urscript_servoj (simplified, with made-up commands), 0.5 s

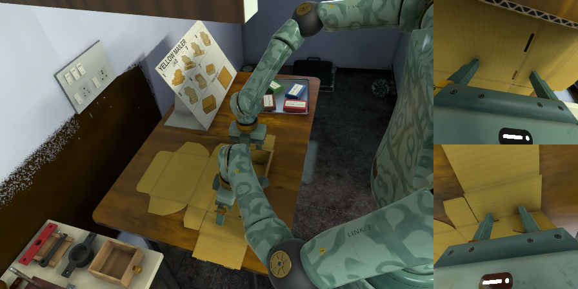R joints 89 18 -120 79 106 -65 -10, 500 -104 23, 0 3 -100, -100 -2 0, 55. L joints 55 21 -70 84 69 -97 88, 514 100 16, 22 0 -98, -1 100 0, 110. Torso joints 319. Base. Camera 295 527 730, 32 -64 -70, -93 -33 -13
right: servoj([1.5582, 0.3093, -2.0889, 1.3719, 1.8519, -1.1364, -0.1763])
right: rq_move(126)
left: servoj([0.9534, 0.3631, -1.2185, 1.4686, 1.2105, -1.6985, 1.5408])
left: rq_move(1)
set_torso([0.319])
set_base([0.000, 0.000, 0.0000])

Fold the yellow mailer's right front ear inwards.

right: servoj([1.5127, 0.3012, -2.0376, 1.4151, 1.8053, -0.9872, -0.1934])
right: rq_move(127)
left: servoj([0.9412, 0.3481, -1.2295, 1.4267, 1.1821, -1.6649, 1.5182])
left: rq_move(0)
set_base([0.000, 0.000, 0.0001])
